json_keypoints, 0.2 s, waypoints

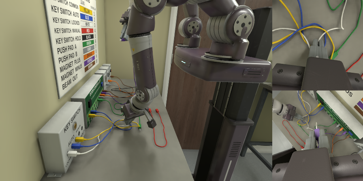R 412 -83 385, 29 49 -82, 85 -53 -2, 11. L 379 132 44, 29 -48 -83, -84 -54 1, 2. Base. Camera 364 727 419, -2 -93 -36, -100 1 4
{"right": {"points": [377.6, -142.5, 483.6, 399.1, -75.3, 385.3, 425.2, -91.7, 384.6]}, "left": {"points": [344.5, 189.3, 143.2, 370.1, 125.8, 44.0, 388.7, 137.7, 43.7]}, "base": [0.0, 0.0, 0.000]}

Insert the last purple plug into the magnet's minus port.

{"right": {"points": [376.7, -164.7, 474.4, 406.0, -101.8, 375.9, 422.4, -113.3, 375.5]}, "left": {"points": [341.7, 200.4, 147.0, 367.6, 136.8, 48.1, 384.7, 147.2, 47.9]}, "base": [0.0, -0.1, 0.000]}
